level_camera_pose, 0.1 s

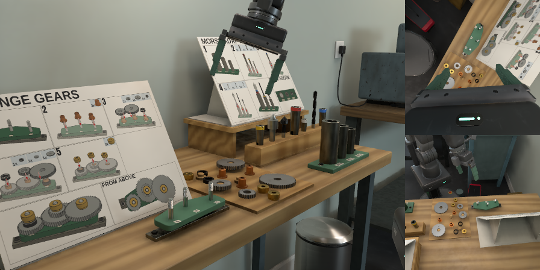R 81 91 869, -32 94 -13, -95 -31 10, 110. Camera 365, 0 23 97, 100 0 0
R520523467468594487405469510110

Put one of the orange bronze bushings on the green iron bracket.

R520526473465593488409469526110
